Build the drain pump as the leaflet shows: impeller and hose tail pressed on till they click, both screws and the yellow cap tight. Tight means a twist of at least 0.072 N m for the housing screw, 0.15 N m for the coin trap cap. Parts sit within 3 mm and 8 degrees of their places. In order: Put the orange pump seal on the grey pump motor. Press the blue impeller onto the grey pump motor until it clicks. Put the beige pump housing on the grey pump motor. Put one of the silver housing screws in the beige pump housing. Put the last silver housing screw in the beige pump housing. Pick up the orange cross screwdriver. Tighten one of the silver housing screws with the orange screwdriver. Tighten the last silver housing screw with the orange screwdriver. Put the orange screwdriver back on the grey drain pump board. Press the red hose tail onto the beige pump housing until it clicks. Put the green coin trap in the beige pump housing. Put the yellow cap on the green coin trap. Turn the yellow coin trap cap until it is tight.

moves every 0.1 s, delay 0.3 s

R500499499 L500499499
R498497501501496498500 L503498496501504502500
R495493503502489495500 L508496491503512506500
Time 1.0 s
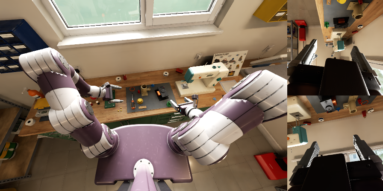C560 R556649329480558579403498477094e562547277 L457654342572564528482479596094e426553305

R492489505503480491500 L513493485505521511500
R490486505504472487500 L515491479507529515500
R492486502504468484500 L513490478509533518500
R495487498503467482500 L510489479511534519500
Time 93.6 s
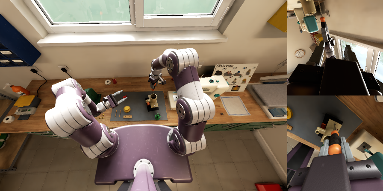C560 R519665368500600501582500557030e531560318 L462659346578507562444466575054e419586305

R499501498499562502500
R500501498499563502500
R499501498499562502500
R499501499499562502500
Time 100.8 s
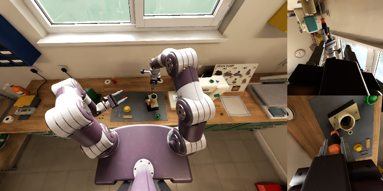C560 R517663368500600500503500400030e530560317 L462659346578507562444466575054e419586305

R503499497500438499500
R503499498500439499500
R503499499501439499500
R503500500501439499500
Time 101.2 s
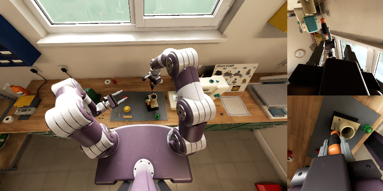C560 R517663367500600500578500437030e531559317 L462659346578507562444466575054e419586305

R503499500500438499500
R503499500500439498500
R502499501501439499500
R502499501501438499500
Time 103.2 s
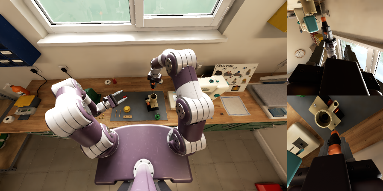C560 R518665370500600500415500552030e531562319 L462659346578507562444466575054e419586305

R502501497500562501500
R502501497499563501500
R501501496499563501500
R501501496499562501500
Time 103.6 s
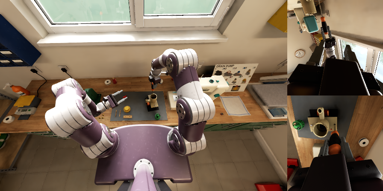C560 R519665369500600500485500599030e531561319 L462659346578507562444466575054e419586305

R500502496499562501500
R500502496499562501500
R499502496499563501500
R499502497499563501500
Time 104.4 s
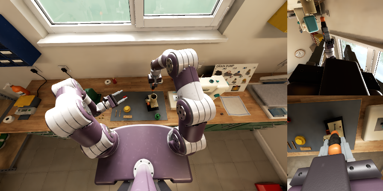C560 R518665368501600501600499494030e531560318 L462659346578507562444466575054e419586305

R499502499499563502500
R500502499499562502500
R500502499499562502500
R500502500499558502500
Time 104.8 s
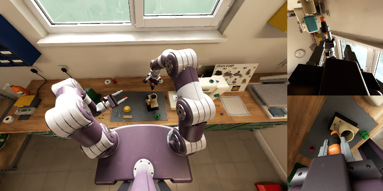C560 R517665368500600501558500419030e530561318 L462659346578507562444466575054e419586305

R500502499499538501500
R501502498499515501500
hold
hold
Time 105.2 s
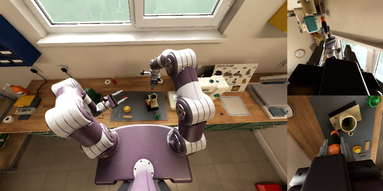C560 R517665369501600501480501402030e530561318 L462659346578507562444466575054e419586305

R500497497499498500500
R500493497499493500500
R501493497499484500500
R501496498500474500500
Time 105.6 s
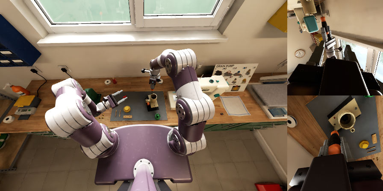C560 R517665369500600501474501403030e530561318 L462659346578507562444466575054e419586305

R502499497500460500500
R502499497500447499500
R502499498501440499500
R502499498501439499500
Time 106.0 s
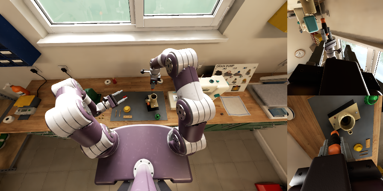C560 R517663368500600500504500400030e530560317 L462659346578507562444466575054e419586305

R503499498500439499500
R503499498500439499500
R503499499500439499500
R503499499500439499500
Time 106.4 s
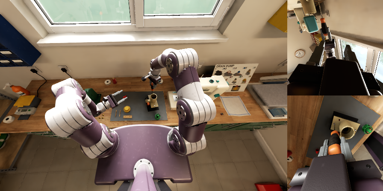C560 R517664367500600500578500437030e531559317 L462659346578507562444466575054e419586305

R503499500500439499500
R503499501501439499500
R502499501501438499500
R502499501501438499500
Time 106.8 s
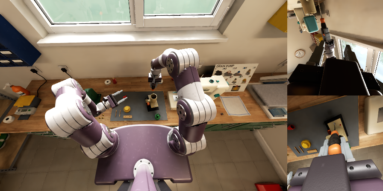C560 R518664367500600500598500521030e531560317 L462659346578507562444466575054e419586305

R501499501501439499500
R501499501501439499500
R501500501500439499500
R500500502500438499500
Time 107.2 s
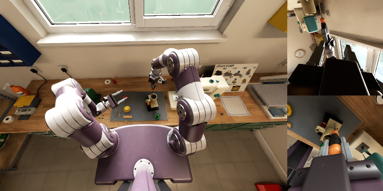C560 R519664368500600500545500589030e532560317 L462659346578507562444466575054e419586305

R499499502501439499500
R499499501501438499500
R499499500501439499500
R499500499501443500500
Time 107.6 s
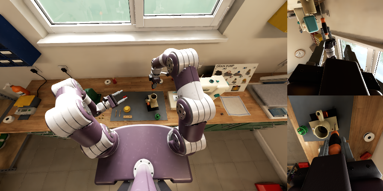C560 R519664370500600499459501591030e531561318 L462659346578507562444466575054e419586305

R499502499501463500500
R500505499500488500500
R501504499500512500500
R502502499500529501500
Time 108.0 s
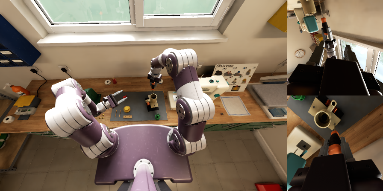C560 R518664370500600500405500531030e531561319 L462659346578507562444466575054e419586305

R503501498500542501500
R503501498500550501500
R502501497500554501500
R502501497500554501500
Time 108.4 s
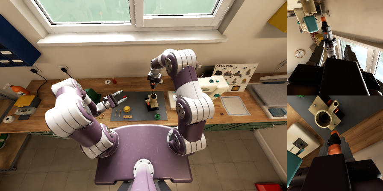C560 R518665370500600500414500551030e531562319 L462659346578507562444466575054e419586305

R502501497500554501500
R502501497499554501500
R502501497499554501500
R501501496499554501500
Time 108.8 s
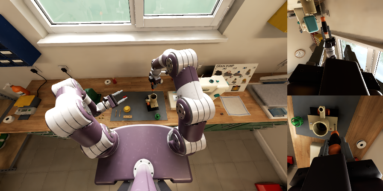C560 R519665369500600500473500596030e531561319 L462659346578507562444466575054e419586305

R501501496499554500500
R500502496499554500500
R500502496499554501500
R500502496499554501500
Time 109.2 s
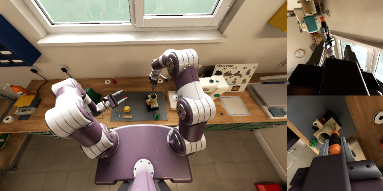C560 R519665369500600501548500587030e531561318 L462659346578507562444466575054e419586305

R500502497499554501500
R500502497499551501500
R501502497499533501500
hold
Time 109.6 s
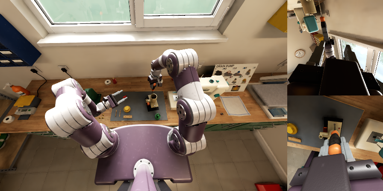C560 R518665368500600501596500529030e531560318 L462659346578507562444466575054e419586305

hold
hold
R501502498499512500500
R500502498499523500500
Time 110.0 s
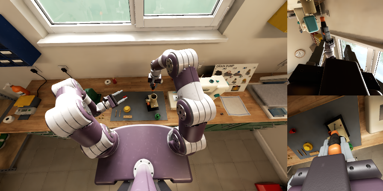C560 R518665368500600501600500492030e531560318 L462659346578507562444466575054e419586305

R500502498499528500500
R501501498499528501500
R501501498499528501500
R501501498499528501500
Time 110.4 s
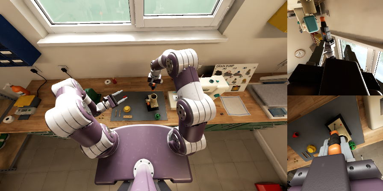C560 R518665368500600501596500472030e531560318 L462659346578507562444466575054e419586305

R500501498499528501500
R500501498499528501500
R500502498499528500500
R500502498499528501500
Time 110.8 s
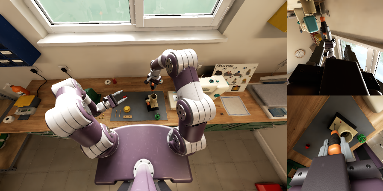C560 R517665368500600501577501437030e531560317 L462659346578507562444466575054e419586305

R501502498499528501500
R501502499498529501500
R501502499498529501500
R501502498499528501500
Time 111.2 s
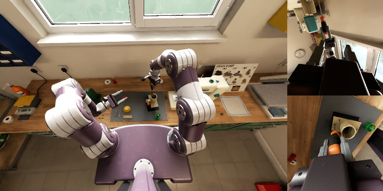C560 R517665368501600501547501412030e530561318 L462659346578507562444466575054e419586305

R501502497499521501500
R501502498499515501500
R501502498499512501500
R501499499500497500500
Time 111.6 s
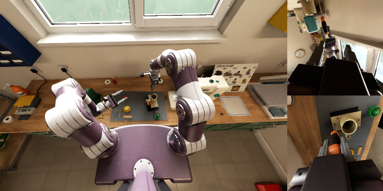C560 R517665368500600501511501401030e530561318 L462659346578507562444466575054e419586305

hold
hold
hold
hold
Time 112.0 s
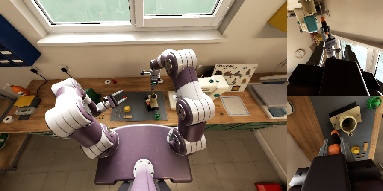C560 R517665368500600501507501400030e530561318 L462659346578507562444466575054e419586305

R500501499500504500500
R500502499499507500500
R500502499500508501500
R501502499500508501500
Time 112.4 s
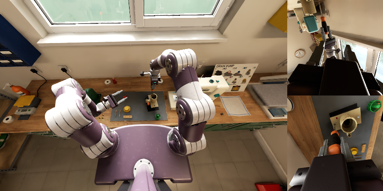C560 R517665369500600501505501400030e530561318 L462659346578507562444466575054e419586305

R501502499500506501500
hold
hold
R500502498500499500500
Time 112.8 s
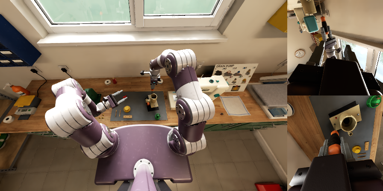C560 R517665369500600501496501400030e530561319 L462659346578507562444466575054e419586305

R501501498500496500500
R501497498
R502492499499496501500
R507486500499484500500
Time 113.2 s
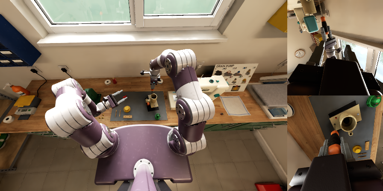C560 R517665369501600501499501400030e530561318 L462659346578507562444466575054e419586305

R513485500500469500500
R518488499501456499500
R521492497501449499500
R522496495500445499500
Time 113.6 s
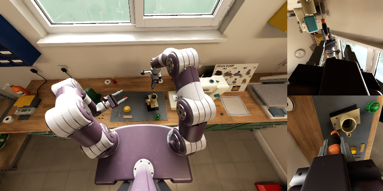C560 R519661369500600500522500402030e532559317 L462659346578507562444466575054e419586305

R520498493500444499500
R519499490500444498500
R518498487501444498500
R515498484500444498500
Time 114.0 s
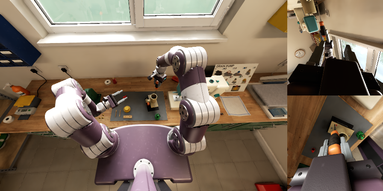C560 R527659367499600500584501446030e536556315 L462659346578507562444466575054e419586305

R512499482500444499500
R508500482500444499500
R506499481500444499500
R503499480500444498500
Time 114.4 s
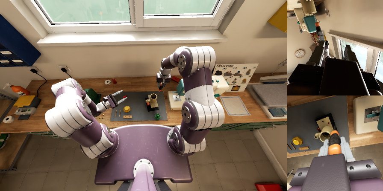C560 R534659362499600500597501523030e540553311 L462659346578507562444466575054e419586305

R500499480500445498500
R497499481500444499500
R494499482500444499500
R492499484500445499500
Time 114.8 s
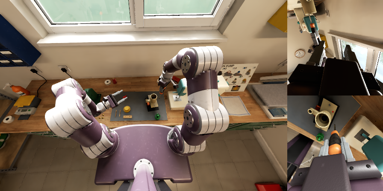C560 R535659354500600500550500587030e540551306 L462659346578507562444466575054e419586305

R490500485500444499500
R489500486500445500500
R488500486500444500500
R486499488500444499500
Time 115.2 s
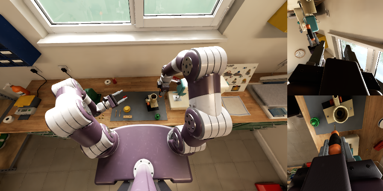C560 R532659348501600500472500596030e539549303 L462659346578507562444466575054e419586305

R485501490500447499500
R488504493500460500500
R493507496500476501500
R498506498500489501500
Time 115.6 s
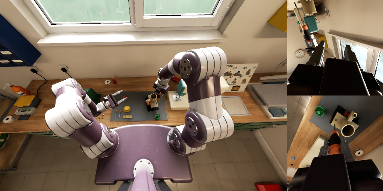C560 R526660343501600500412501547030e536548300 L462659346578507562444466575054e419586305

R500502499
hold
hold
R500500499
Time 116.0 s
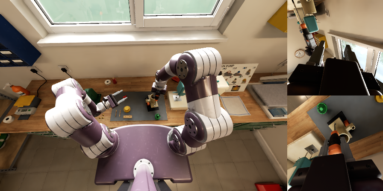C560 R524662342500600499403500525030e535549301 L462659346578507562444466575054e419586305

R500502500
R500505500
R500506499
R501504499
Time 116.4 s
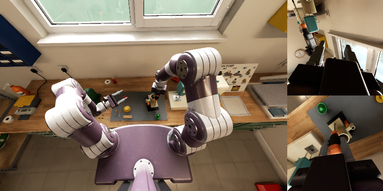C560 R524662342500600499403500526030e535549302 L462659346578507562444466575054e419586305

hold
hold
hold
R501501498500515500500
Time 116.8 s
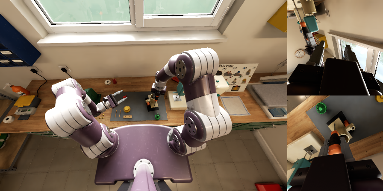C560 R524664343500600500403500526029e535550303 L462659346578507562444466575054e419586305

R502502498500531500500
R502502498500545500500
R502502498499556501500
R502502497499561501500
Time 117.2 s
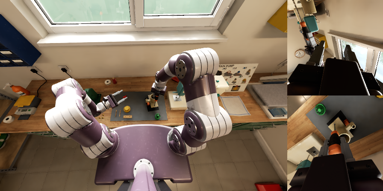C560 R524664343500600500411500545029e534550303 L462659346578507562444466575054e419586305

R502501497499562501500
R501501497499561501500
R501501497499562501500
R500501496499562501500
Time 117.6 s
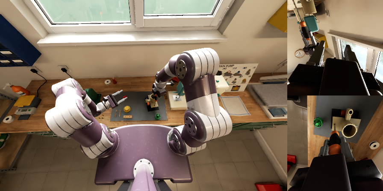C560 R524664342500600500474500597029e535550303 L462659346578507562444466575054e419586305

R500501497500561501500
R499501497499561502500
R499501498499562502500
R499501498500562502500
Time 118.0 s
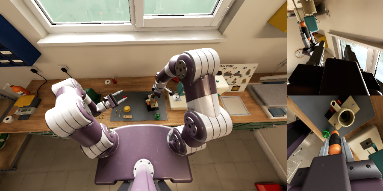C560 R524664341500600500558500581029e535550302 L462659346578507562444466575054e419586306

R499501498500562502500
R499501499500562502500
R498501499500562502500
R498501500500562502500
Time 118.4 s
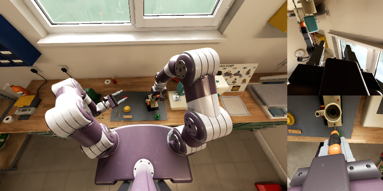C560 R524664341500600500600500506029e534550302 L462659346578507562444466575054e419586306

R499501500500561502500
R499501501500561502500
R500501501500562501500
R500501501500563501500
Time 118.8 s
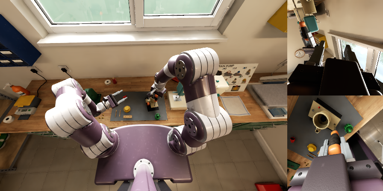C560 R523664341500600500567500426029e534550302 L462659346578507562444466575054e419586306

R501501500500557501500
R501501499501537501500
hold
R501501499500503500500
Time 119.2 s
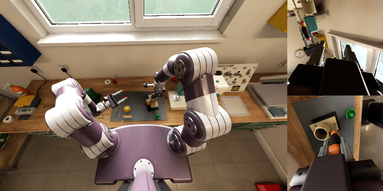C560 R523664342500600500487500401029e534550303 L462659346578507562444466575054e419586305

hold
hold
R501497498501497500500
R501494498501492500500
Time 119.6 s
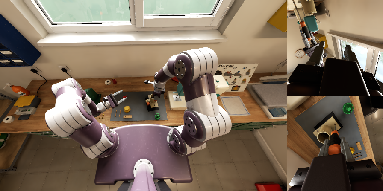C560 R523664342500600500474500403029e534550303 L462659346578507562444466575054e419586306

R500493498500484500500
R500496498500474499500
R501499498500459499500
R501500498500446499500
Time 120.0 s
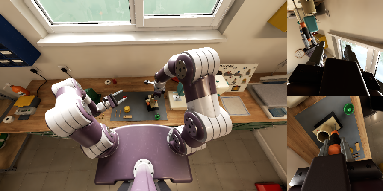C560 R522663342500600500485500401029e534549301 L462659346578507562444466575054e419586305

R501499497500441499500
R502499497500439499500
R502499497500439500500
R502499498500438500500
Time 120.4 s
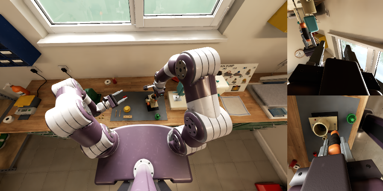C560 R523663341500600500554500416029e534549301 L462659346578507562444466575054e419586305

R503499499501438499500
R503500499501438499500
R502500499501439499500
R502499499500439498500
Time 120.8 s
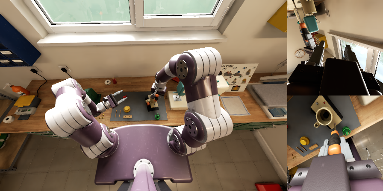C560 R523663341499600500599501489029e535549301 L462659346578507562444466575054e419586305

R502499499501439498500
R502499500501438499500
R502499501500439499500
R502499501500439499500
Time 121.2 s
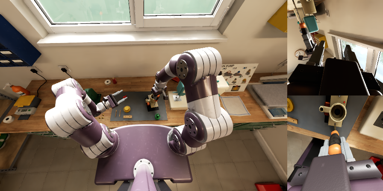C560 R524663341500600500572500570029e535549301 L462659346578507562444466575054e419586305

R501500501501439499500
R501499500501439499500
R500499500501439499500
R499499500501438499500
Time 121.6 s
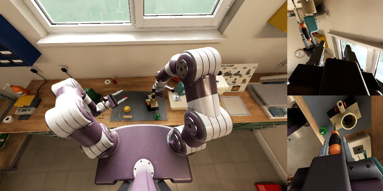C560 R524663342500600499491501600029e535549302 L462659346578507562444466575054e419586305

R499499500500438499500
R499499500500443499500
R500499500500464500500
R501499499501486500500
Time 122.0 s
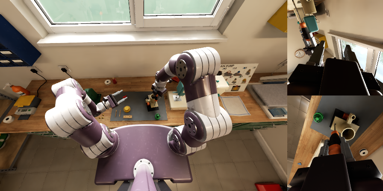C560 R524663342501600500417501555029e534549302 L462659346578507562444466575054e419586305

R501499499
R501499499500500500500
hold
hold
